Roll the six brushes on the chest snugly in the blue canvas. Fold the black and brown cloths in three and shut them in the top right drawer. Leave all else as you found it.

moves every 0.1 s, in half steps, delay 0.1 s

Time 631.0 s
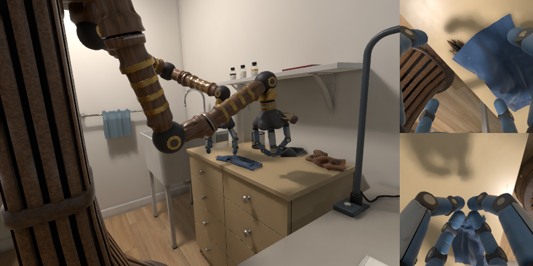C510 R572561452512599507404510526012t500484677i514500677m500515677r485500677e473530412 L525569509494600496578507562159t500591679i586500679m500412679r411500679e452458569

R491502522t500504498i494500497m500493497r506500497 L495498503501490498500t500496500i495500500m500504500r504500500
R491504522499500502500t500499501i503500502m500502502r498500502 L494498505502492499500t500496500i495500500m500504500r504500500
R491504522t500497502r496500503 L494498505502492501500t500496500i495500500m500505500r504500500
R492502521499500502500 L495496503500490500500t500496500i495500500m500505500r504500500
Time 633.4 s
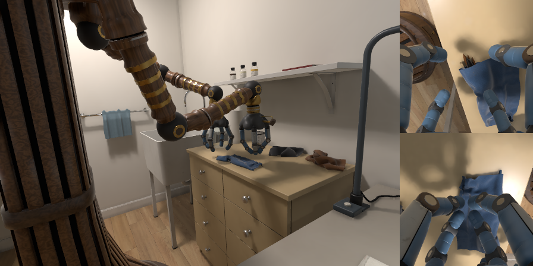C510 R561567484503600502404503526015t500482679i517500679m500517679r482500679e474523428 L519568518498600498544503590091t500557679i551500679m500446679r444500679e441460575

R491504522499500502500 L493500504502490501500t500495500i495500500m500505500r506500500
R491504522 L494502505501490498500t500494500i495500500m500505500r506500500
R492504521 L493504508501490498500t500495500i495500500m500505500r506500500
R490506520499500502500 L491504510502492501500t500495500i495500500m500505500r506500500
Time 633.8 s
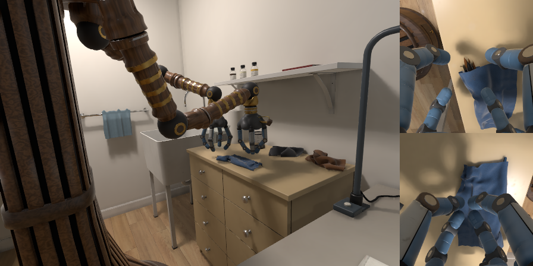C510 R560569489502600501404502526015t500482679i517500679m500517679r482500679e474522431 L518569520499600498537502593079t500550679i545500679m500452679r452500679e439461576

R491506518e502488521 L491504510502492501500t500495500i495500500m500505500r506500500
R491506516499500502500 L493506508501490498500t500495500i495500500m500505500r506500500
R493504517 L493508508501490498500t500495500i495500500m500505500r506500500
R494504513 L493506510502492501500t500495500i495500500m500505500r506500500
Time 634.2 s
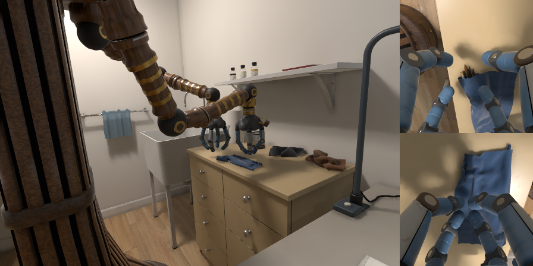C510 R558570493501600500404501526015t500482679i517500679m500517679r482500679e474520434 L517571522499600498532502595068t500545679i540500679m500457679r458500679e436462577

R495506509499500502500 L493506510502492501500t500495500i495500500m500505500r506500500
R496508507 L493508508501494498500t500495500i495500500m500505500r506500500
R496508507 L493508508501494498500t500495500i495500500m500505500r506500500
R494510505 L493506508502494501500t500495500i495500500m500505500r506500500
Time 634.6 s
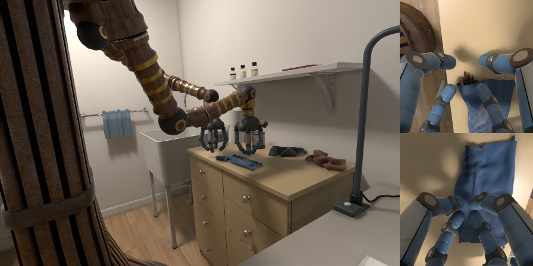C510 R557572496500600500404500526015t500482679i517500679m500517679r482500679e474519435 L515573525500600499526501597054t500537679i533500679m500463679r466500679e434463578

R495510503 L494504507502494501500t500495500i495500500m500506500r506500500
R497512503 L494504507500494500500t500495500i495500500m500506500r506500500
R497512503 L494506505500494500500t500495500i495500500m500506500r506500500
R498510501 L494506505t500495500i494500500m500506500r506500500
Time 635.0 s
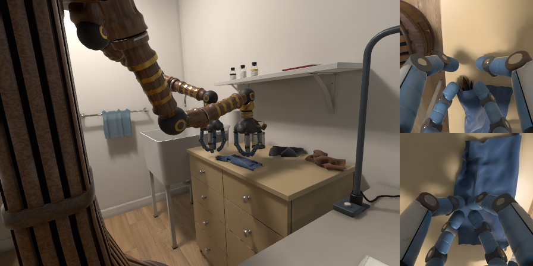C510 R557575497500600500404500526015t500482679i517500679m500517679r482500679e474520435 L514574527499600499522501597043t500532679i528500679m500469679r472500679e432464578

R498508499 L495504503501496498500t500495500i494500500m500506500r506500500
R498508499 L495502503t500495500i494500500m500506500r506500500
R498508499 L496502501502498501500t500495500i494500500m500506500r506500500
R498506499 L498500501502498501500t500495500i494500500m500506500r507500500
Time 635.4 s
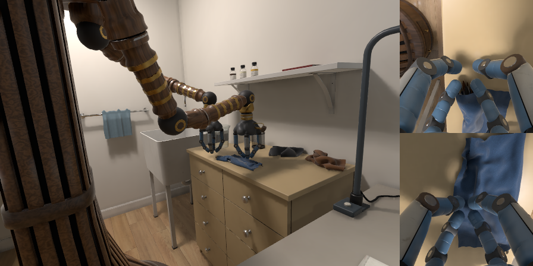C510 R556577497500600500404500526015t500482679i517500679m500517679r482500679e474520435 L513575528500600500520500598028t500525679i521500679m500477680r479500680e431465578

Lt500495500i494500499m500506499r507500499
L498498499t500495500i494500499m500506499r507500499
Lt500495500i494500500m500506500r507500500
Lt500495500i495500500m500505500r506500500
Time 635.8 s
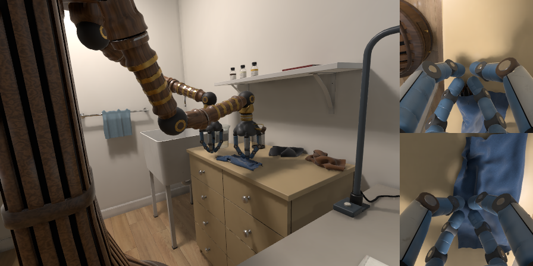C510 R556577498500600500404500526015t500482679i517500679m500517679r482500679e474520434 L513575528500600500520500598017t500519679i515500679m500483679r486500679e431465579

Lt500495500i495500500m500505500r506500500
Lt500494500i494500500m500506500r506500499
Lt500494500i494500500m500506500r505500499
L499500496t500494499m500507499
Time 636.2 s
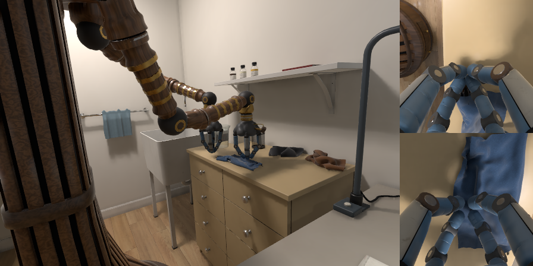C510 R556577498500600500404500526015t500482679i517500679m500517679r482500679e474520434 L513575528500600500520500598007t500514680i510500681m500487681r490500681e431465579

R499502498 L499504496500498500500t500493499m500508498
R499504498 L500506494500496500500t500495497i493500496m500508496r507500496
R499508498 L500510494500496500500t500493496i491500495m500510494r509500495
R499508496 L500512492500494500500t500493496m500511494e510506493
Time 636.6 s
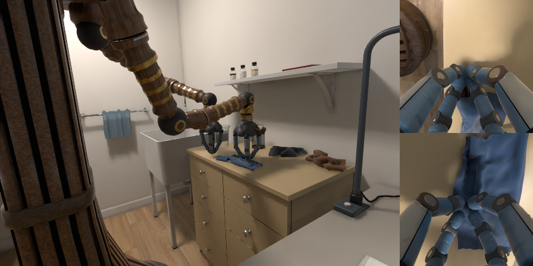C510 R556579498500600500404500526015t500482679i517500679m500517679r482500679e474520434 L513577528500600500517500599005t500513680i510500681m500488681r491500680e431467578

R499510496 L500514492500494500500
R499510498 L500512492500494500500
R499508498 L500510492
R501504498 L500508494501498498500t500494497m501510495r508501496
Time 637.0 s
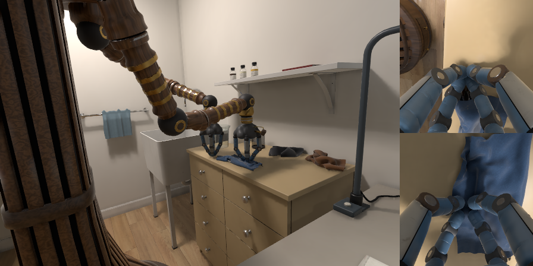C510 R556581497500600500404500526015t500482679i517500679m500517679r482500679e474520434 L513580526499600500513501599005t500512680i510500681m500488681r491500680e432468577

hold
L499500498500498500500i492501496m501509495
R499500498i501500500 Li492501495
hold
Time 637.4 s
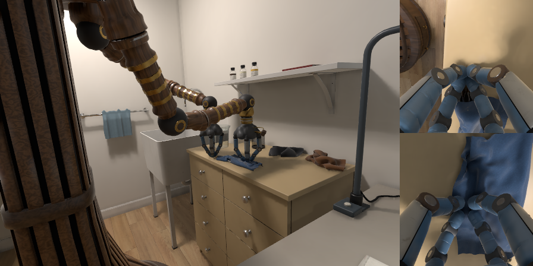C510 R556581498500600500404500526015t500483679i518500679m500517679r482500679e474520434 L513581526500600499512501599005t500513681i510500680m500488681r491500680e432469576

hold
Rt500499500 L501498496r507500496
L502498494t500495497i492501496
L502498492
L504498493
Rm500501500 L507498492
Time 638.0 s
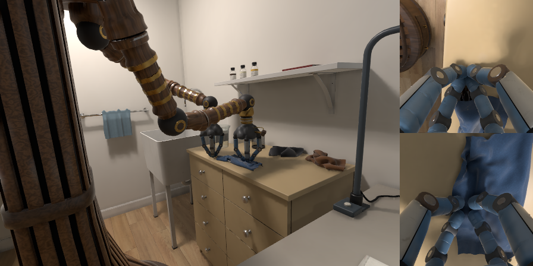C510 R556581498500600500404500526016t500482679i518500679m500517679r482500679e474520434 L514581525500600499512501599005t500513680i510500680m500488681r491500680e433469576

L505498489t500495497i493501496m501508496r506500496
L505498489
L507498490
L507498490t500495497i493502496m501508495
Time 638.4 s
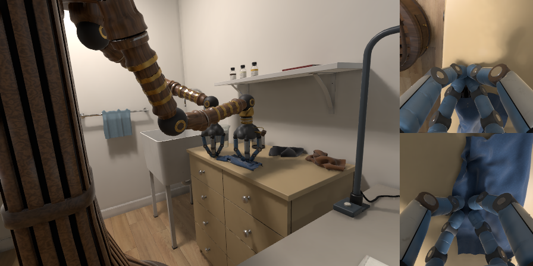C510 R556581498500600500404500526016t500482679i518500679m500518679r482500679e474520434 L516581523500600499512501599005t500513680i510501680m500488681r491500680e435470575

L505498489
L505498489i493501496m502507496
Rt500500501 L505498489t500495497r506500496
L505500489
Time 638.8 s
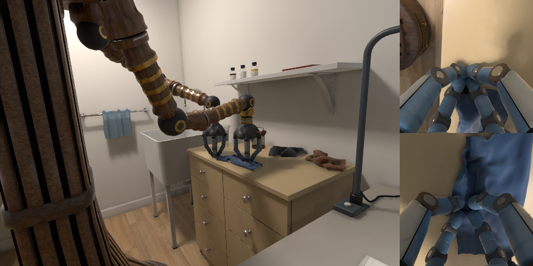C510 R556581498500600500404500526016t500482679i518500679m500518679r482500679e474520434 L517581522500600500512501599005t500513680i510501680m500489680r491499679e436470574

L505500491m502506496r505502497
L504498493i494500496r505502497
Rt500499500 L502498494t500496497m503505496
Lm503505497r504503497
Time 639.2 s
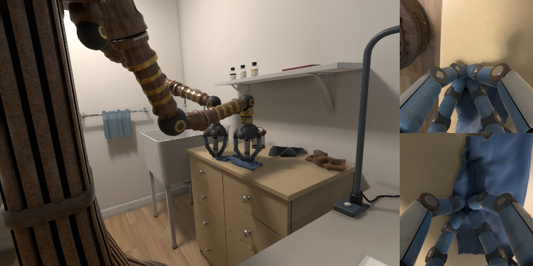C510 R556581498500600500404500526016t500483679i518500679m500518679r482500679e474520434 L518581521500600500512501599005t500513679i510501680m500489679r491500679e437470573

L499498496
Lm503505497
Lt500501500i499501500m503499500r498503501
Lt500499500m503501500r499502501
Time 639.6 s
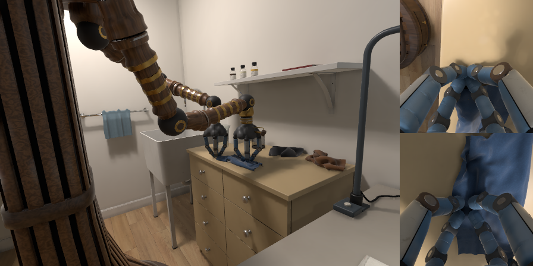C510 R556581498500600500404500526016t500482679i518500679m500518679r482500679e474520434 L518581520500600499512501599006t500514679i510501679m501488679r491501679e437470573

Lr499502500
Rt500499500 Lt500497499i498500499m502502499
Lt500496499r501502499
Rt500499501
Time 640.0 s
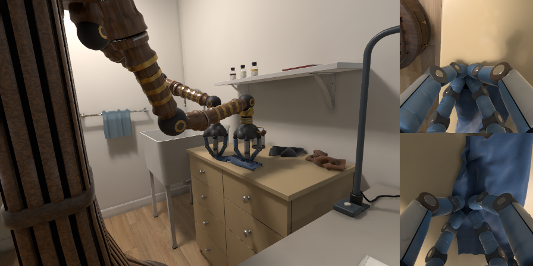C510 R556581498500600500404500526016t500482679i518500679m500518679r482500679e474520434 L518581520500600499512501599008t500515680i511502680m503487680r489501679e437470573

Rt500499501 Lr497502499
Lt500496498
Lt500495498i500500498r497502499
R499496498t500492500i506500500m500506500r494500500 L498498499t500506498i508500498m502492499r493502500
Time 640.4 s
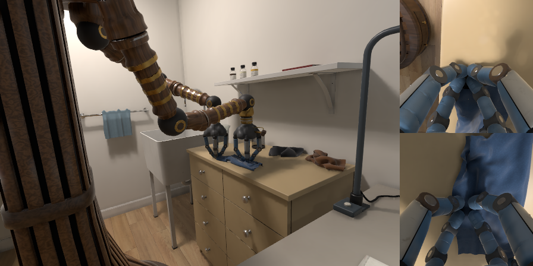C510 R556581498500600500404500526016t500482679i518500679m500518679r482500679e474520434 L518581520500600499512501599007t500514680i511501680m503487680r487502678e437470573

R499492498t500485500i511500500m500511500r489500500 L497496503t500512499i513500499m501487499r488502501
R499486496t500482499i516500500m500516500r484500500 L494492505t500518500i518500500m501482500r484501501
R499482496t500488500i514500501m500513501r486500501 L492490506t500517500i519500501m499481501r483499501
R499478496t500495500 L492488506t500513499i515500500m499485500r486498500
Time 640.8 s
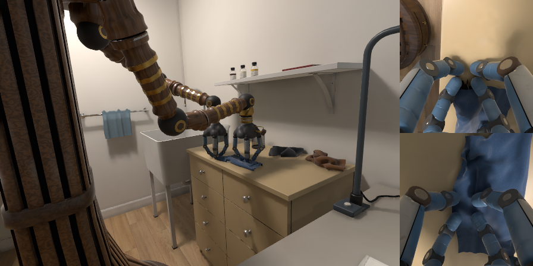C510 R556579497500600500404500526044t500466679i530500678m500530678r471500678e474520434 L517580521500600499512501599035t500528679i525501679m504473679r474504679e436470574

R500476494i504500500 L494486505t500507500i509499500m498491500
R500476492t500501500m500502500e501494511 L500480500m498497500
R501478490502498501500 L501476496499500498500r499499500
R500480485504496501500 L502474492t500499500
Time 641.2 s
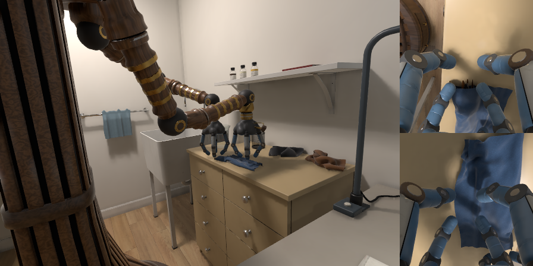C510 R556574496500600501403500526052t500464679i536500679m500535679r464500679e473520434 L517576522501600499512501599056t500538679i537500679m502462679r463502679e435468576

R500484479504496499500 L503474490498500499500i499500500m499501500
R501484475504496499500 L503476488498500499500r501499500
R502486471504496499500 L505482489496500499500
R501488467504494499500 L508488488t500499500m499501500e507494498
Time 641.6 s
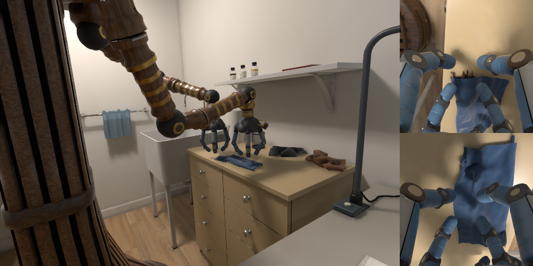C510 R557571492501600504403500523052t500464679i536500679m500536679r464500679e472522430 L518571521502600498512502599054t500537679i536500679m501463679r463501679e434466576

R500490465504494501500 L508494488499500498500e509496496
R497490466506496502500 L508494486499500498500
R496494465506496500500 L509494482497500497500
R494496469504494499500 L512494481497500497500
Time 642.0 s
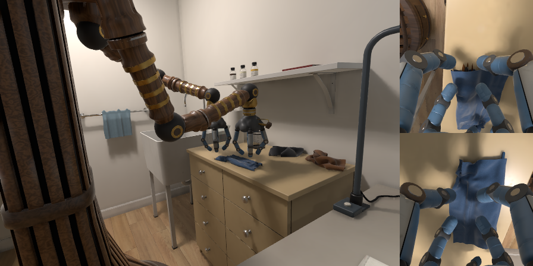C510 R557569485501600508402499519052t500464679i536500679m500536679r464500679e471526424 L520570518503600495512504599052t500536679i536500679m500464679r464500679e436466576

R492498471504494499500 L513496479497500497500
R489498474504496499500 L513498479
R486500475504496501500 L513498479499500498500
R485500479504496501500 L513498479497500497500
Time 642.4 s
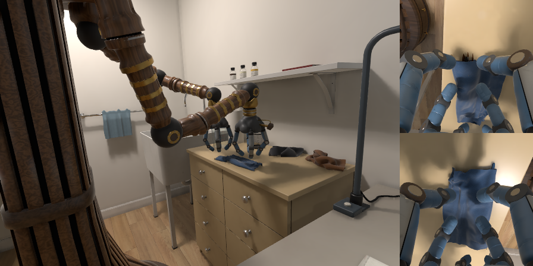C510 R555569480501599511401499515052t500464679i536500679m500536679r464500679e469529418 L523570514505600494512506599052t500536679i536500679m500464679r464500679e438468574

R487502481504498501500 L512498481
R488502484504498501500 L509496484
R489502486502498501500 L508496488
R494500492 L505498491
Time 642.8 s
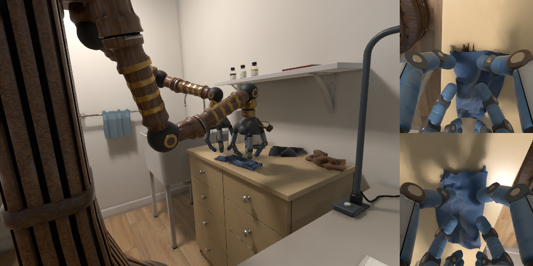C510 R552569476500599513401499513052t500464679i536500679m500536679r464500679e467531414 L525569511506600492512507599052t500536679i536500679m500464679r464500679e440468573

R497498495
hold
hold
hold
hold
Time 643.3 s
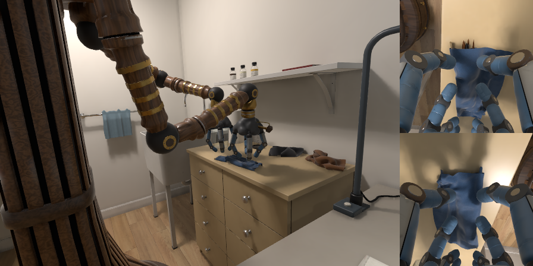C510 R552569476500599513401498513052t500464679i536500679m500536679r464500679e467531413 L526569510506600492512507599052t500536679i536500679m500464679r464500679e440469572

hold
R499500496
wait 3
R504498501t500505500i495500500m500494500r507500500 L504498501500502500500t500494500i495500500m500506500r505500500
R507498504498502499500t500511500i489500500m500488500r512500500 L509498505t500489500i489500500m500511500r510500500
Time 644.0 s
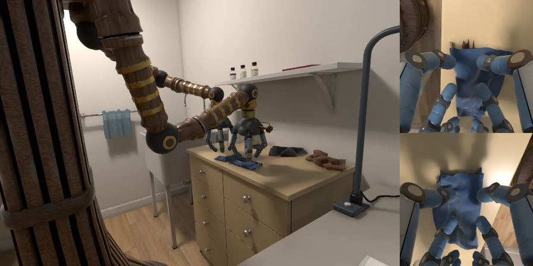C510 R552569476500599513401498513047t500467679i534500679m500533679r467500680e467531414 L527569510506600492513507599046t500533679i534500679m500466679r466500679e440469572

R512498510t500512500i488500500m500487500r513500500 L512500510500504500500t500488500i488500500m500512500r511500500
R513498512498504501500t500512500i488500500m500487499r513500499 L516500511t500488500i488500500m500513500r512500500
R514500515498506501500t500505500i494500500m500494499r507500499e512484539 L521498514502504501500t500495500i494500500m500506500r511500500
R518500518496506501500t500505500i494500500m500495500r505500500 L522498517504506501500t500495500i494500500m500506500r505500500
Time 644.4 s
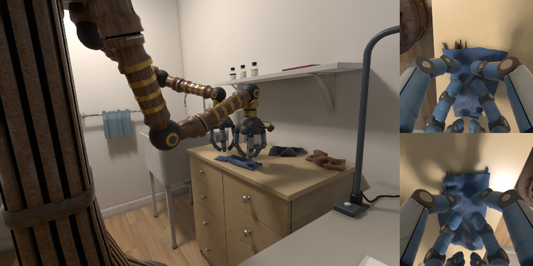C510 R555570479500599511401498516022t500479679i522500679m500521679r480500679e469528419 L530570513505600492515507599022t500520679i522500679m500478680r478500679e442468572

R518500518496506501500t500502499i496500498m500497499r504500498 L523500515502506501500t500498499i498500499m500503499r501500499e524490490
R516500515496506501500t500506497i492500496m500492496r508500496 L525500514502506501500t500495498i493500497m500507497r504500497
R514502517496506501500t500501499i498500499m500498499r502500499 L523500513504506501500t500499500i498500500m500502500r502500500
R514504517494506498500t500503499i496500498m500496498r504500498 L522502511504506501500t500498499i496500499m500504498r504500499
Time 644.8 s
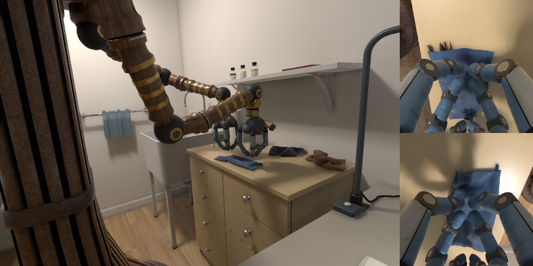C510 R560571483499600507402497521013t500484677i516500677m500516677r485500677e472525426 L536570517503600494521505598014t500517678i517500678m500483678r482500678e447466570

R513510519494506498500t500504498i493500497m500493497r507500497 L524508511504506501500t500496498i494500497m500507497r507500497
R511516520494504498500t500506497i491500495m500491495r509500495 L525512514505504504500t500501501i501500501m500499501r500500501
R508520517492504498500i493500497m500494497 L524518511507504504500
R505520512492504498500t500496502i505500503m500505503r495500503 L521522506508506502500m500495502
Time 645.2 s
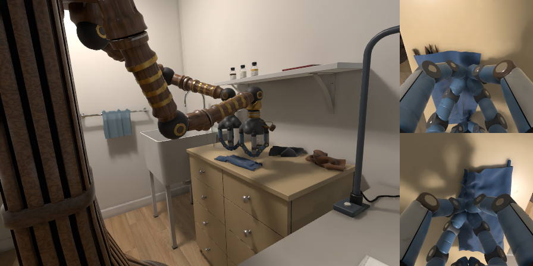C510 R562574487500600502403499524005t500487676i511500675m500512675r489500675e475522430 L541573520501600497524503597012t500517679i516500678m500484678r484500678e453466566

R503522505496504499500t500497502i503500502m500502502r497500502 L512524501506504502500
R501522498t500496502i506500503m500505503r493500503 L504522501504502501500
R499518498t500498502 L501522498
R499516498t500499501 L499520498
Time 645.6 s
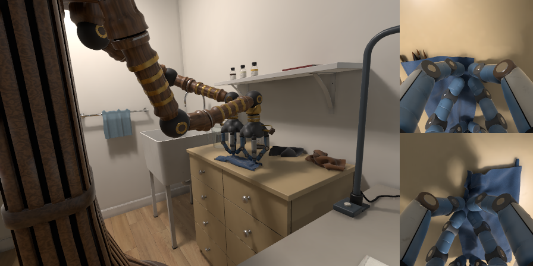C510 R562579488500600500404500526014t500483678i517500678m500516678r483500678e475521431 L543579521499600500526501596016t500518679i518500679m500482679r483500679e456468562

R499514498500500500500 L499516498e507506492
R499512498 L498510499
L500504500
hold
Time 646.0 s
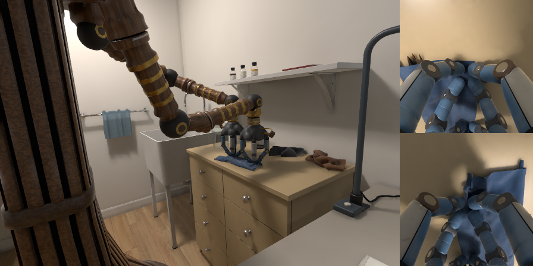C510 R562581488500600500404500526015t500483679i518500678m500517678r482500678e476522430 L543581521500600500526500597015t500517679i518500679m500482679r483500679e456469562

Lt500501500
hold
Rm500501501r500501501 Lr499499500
hold
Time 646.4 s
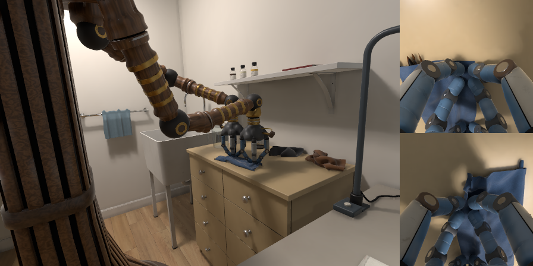C510 R562581488500600500404500526015t500482679i518500678m500517679r482500679e475522430 L543581521500600500526500597016t500517679i518500679m500482679r483500679e456469562

R502500501 L501500498
R504500501m499502501 L504500499
R506500502 L506500502i500500499
R508500502m499502500 L508500502
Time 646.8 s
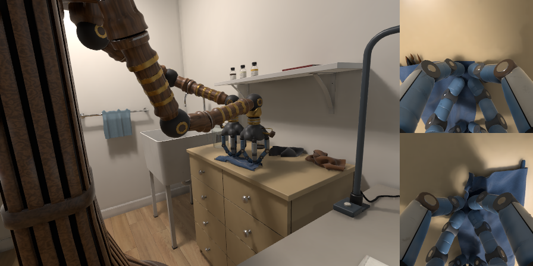C510 R563581489500600500403500526015t500482679i518500678m500517679r483501679e476521431 L544581522499600500526500597015t500517678i517500678m500482679r483499678e456469561

R508500502 L508500502t500501501r499500501
R509500505r498499501 L510500503t500502501i500500501
R509500505 L510500503
R510500503 L508500502r498501501
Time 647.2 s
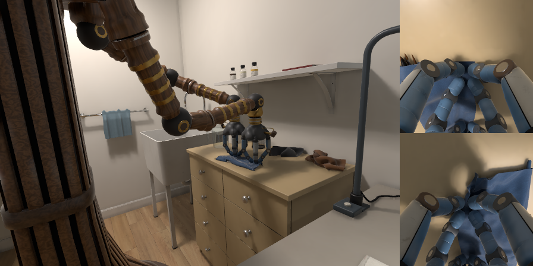C510 R565581490500600500403500526017t500482679i518500678m500518679r483500678e478520433 L546581523500600500526500596016t500518679i517500679m500482679r483500679e458469560

R510500503 L507500504
R510500503r497499501 L507500504
R507500504 L508500502i501500500
R508500502m500500501 L508500502
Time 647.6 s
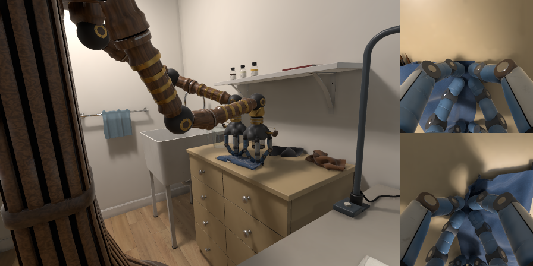C510 R567581491500600500403500526017t500482679i518500678m500518679r483500678e480518434 L548581524500600500526500597016t500518679i517500679m500482679r483500679e459469559

R508500502r497499502 L506500502
R506500502 L506500502
hold
R502502499 L502500499
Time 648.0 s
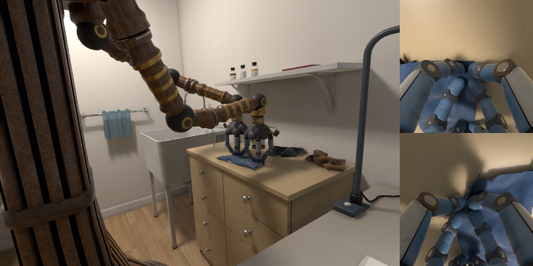C510 R569581492500600500403500526016t500482679i518500678m500518679r482500679e481517435 L549581525500600500526500597016t500518679i518500679m500482679r483500679e459469559

Lr498500501
Rr497500501
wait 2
Lr497500501
hold
Rr498500501 Lt500501501r497499501
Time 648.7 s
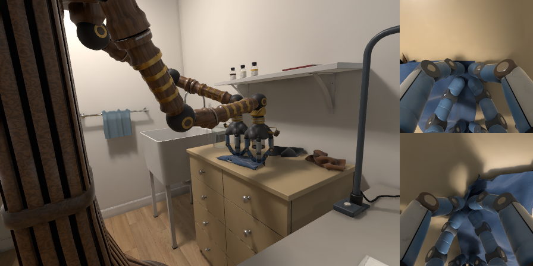C510 R569581492500600500403500526016t500482679i518500678m500518679r482500679e481517435 L549581525500600500526500597016t500518679i518500679m500482679r482500679e459469558

Rm499500500
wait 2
R499490496t500497500i503500501m500503500r495500501e499494510 L499492498
R500478494t500491500i509500501m500510500r488500501 L497482497r499500501
R500466494t500486500i514500500m501514499r486500499 L497470495r501500500
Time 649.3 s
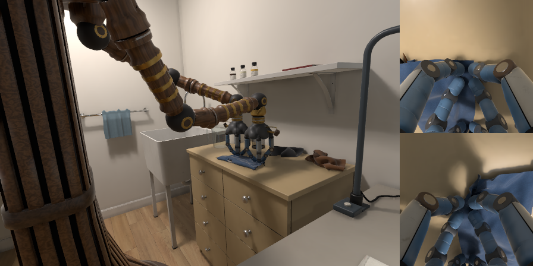C510 R569578491500600500404500526026t500477679i523500679m500523679r475500680e480517436 L549579525500600500526500597017t500519680i518500679m500482679r480500680e459469559

R499460489t500483500i517500500m501517500r484500499 L495462494t500499499e502480507
R502462480501500498500t500483500i518500500m500518500r484500499 L489460488500508500500r502500499e501476511
R505466468501500496500t500483500i519500500m500519500r483500500 L481462480500514500500
R509470455503500497500t500487500i514500500m500514500r487500500 L470464468500520500500
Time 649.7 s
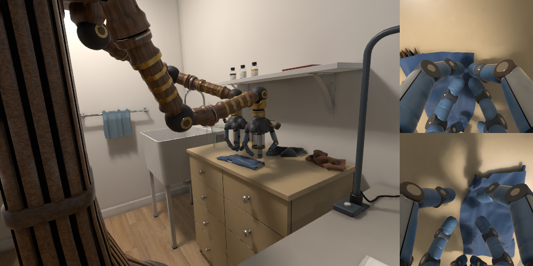C510 R570570486502600501404502526069t500455679i544500679m500544678r456500678e479518434 L546571522500600500533500594016t500518679i518500679m500482679r482500679e458464563

R512472443503500497500 L463466462500522500500
R515476434502500494500 L465478463499522502500
R515478427502500494500 L472486469499522502500
R516482425503500497500e500514473 L477492470499522502500e506490500
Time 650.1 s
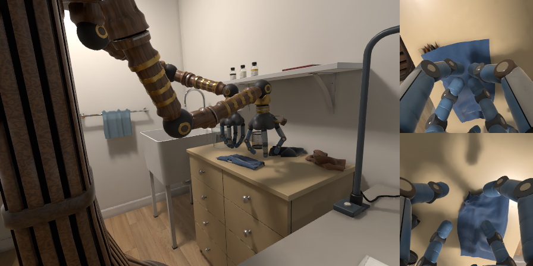C510 R573566474506600503404505526080t500450679i549500679m500549678r451500678e479523427 L540567515500600500547500588016t500517679i518500679m500482679r482500679e455461566

R514484423503500497500e498512472 L481494472500522500500
R512486424502500494500e496514470 L483494474500524500500
R508488429502500494500 L482496476499524502500
R501490432504500495500 L484496477499522502500
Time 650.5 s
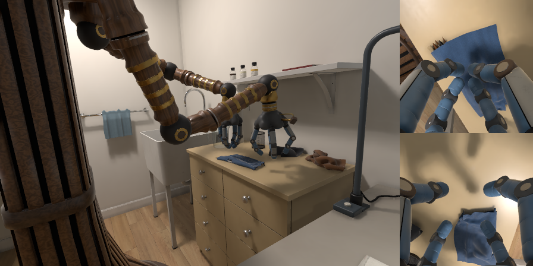C510 R576563458510599505404508526080t500450679i549500679m500549678r451500678e477527419 L536566510500600500562500579016t500517679i518500679m500482679r482500679e456459566

R499490433504500493500 L488496478500522500500
R496490434504500493500 L491496481500522500500
R493492438504500493500 L492498483500520500500
R492496443504500495500 L495498488500518500500
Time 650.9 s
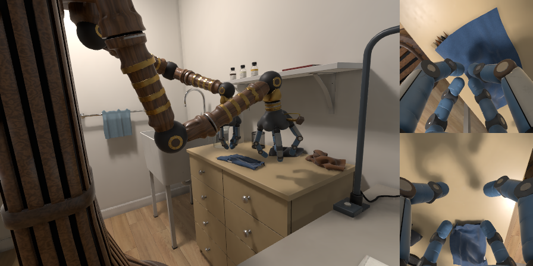C510 R576561444515598509404512526080t500450679i549500679m500549678r451500678e473531409 L534565506500600500574500567016t500517679i518500679m500482679r482500679e457458566

R491496452501500496500 L497498489500514500500
R492496464501500496500 L498498491500510500500
R493498473 L497500495500508500500
R496500486
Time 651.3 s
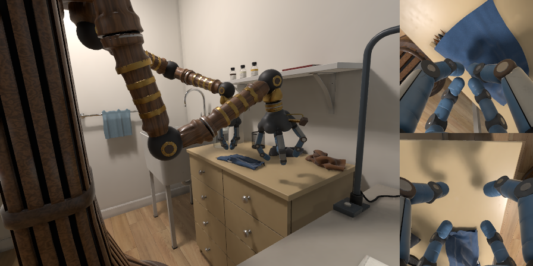C510 R575560436518598510405515526080t500450679i549500679m500549678r451500678e470534402 L534565504500600500580500560016t500517679i518500679m500482679r482500679e458458565

L499498498500502500500
hold
R498498499
hold
hold
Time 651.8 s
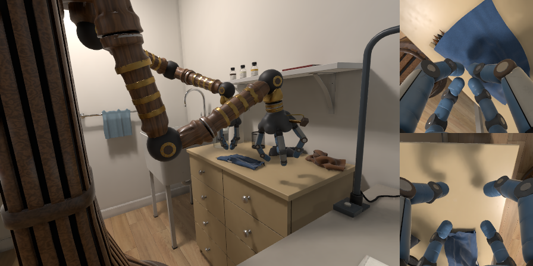C510 R575560436518598510405514526080t500450679i549500679m500549678r451500678e471534401 L534565504500600500580500560016t500517679i518500679m500482679r482500679e458458565

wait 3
Lt500505502i506500503m500495502r494500503
Lt500523508i537500510m500473508r463500510
Lt500558509i585500503m500443508r415500503
Lt500577500i608500483m500423500r392500483
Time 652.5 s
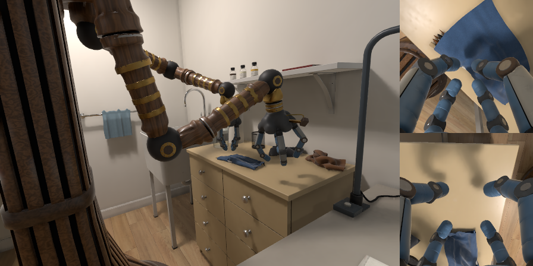C510 R575560436518598510405514526080t500450679i549500679m500549678r451500678e470534401 L534565504500600500580500560067t500544687i554500689m500457686r446500689e458458565

Lt500564493i588500472m500442496r412500472
Lt500531492i543500479m500466494r457500479
Lt500512495i516500489m500480494r484500489
Lt500505498i511500491m500488496r489500491
